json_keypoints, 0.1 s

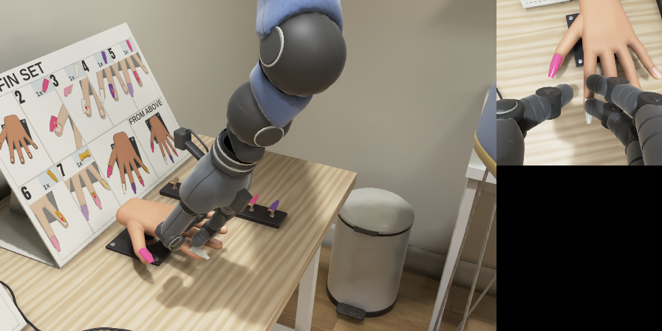R 693 82 88, 34 -32 -88, -69 -73 0, 13, tips 0 -18 177, 15 17 178, -15 17 178. Base. Camera 671 779 599, -8 -87 -49, -100 7 4
{"arm": {"points": [651.8, 120.5, 194.3, 704.2, 93.9, 88.4, 681.7, 70.2, 88.3], "thumb": [0.0, -18.4, 176.8], "index": [15.2, 16.6, 177.8], "middle": [-15.2, 17.0, 178.3]}, "base": [0.0, 0.0, 0.000]}

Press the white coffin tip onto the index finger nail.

{"arm": {"points": [651.7, 121.6, 193.1, 704.0, 94.9, 87.2, 681.6, 71.3, 87.1], "thumb": [0.0, -18.1, 176.8], "index": [15.2, 16.5, 177.9], "middle": [-15.2, 17.4, 178.4]}, "base": [0.0, -0.1, -0.001]}
